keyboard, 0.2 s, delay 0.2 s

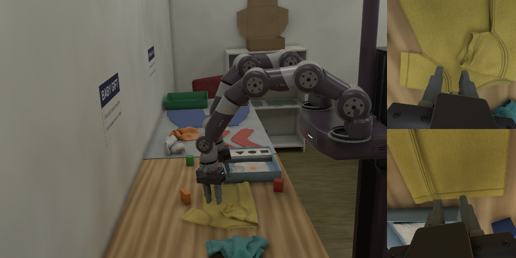R 92 673 1525, 19 98 4, -98 19 2, 30. L 39 671 1301, 9 100 -2, 89 -9 -46, 31. Base. Camera 734, -2 29 96, 100 5 0

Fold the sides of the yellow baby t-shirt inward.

R> a9 r17 w1 k1 j5 x1 L> a9 r17 s6 q3 j2 x1
